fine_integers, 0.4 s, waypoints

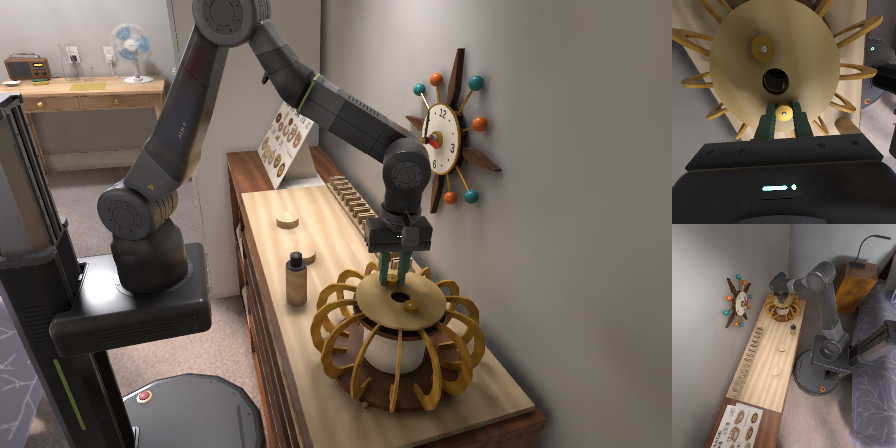R 508 -286 179, 0 0 -100, -98 18 0, 24. Base. Camera 196 -855 655, 28 82 -49, 95 -31 4
50847,-28640,17880,20051,-24153,-7,2359,0,0,0

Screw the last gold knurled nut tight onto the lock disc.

50852,-28629,17886,19728,-24415,-37,3641,-7,11,1
